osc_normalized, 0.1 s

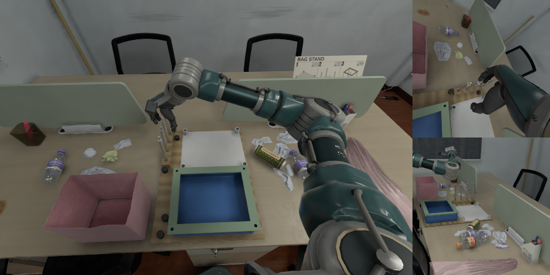R 564 -79 1058, 0 0 -100, 87 50 0, 60, tips 15 8 124, 24 82 126, 6 85 125, -10 40 66, -22 39 60. Base. Head -24 49. Camera 125 -36 1472, 60 -27 -76, -41 -91 0

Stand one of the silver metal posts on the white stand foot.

[0.042, 0.016, -0.037, -0.004, -0.003, 0.110, 0.16, 0.000, 0.015, 0.000, 0.000, 0.000, 0.000, 0.000, -0.024, 0.000, 0.000, 0.000, 0.000, 0.000, 0.000, 0.000, 0.000, 0.000, 0.000, 0.000, 0.000]
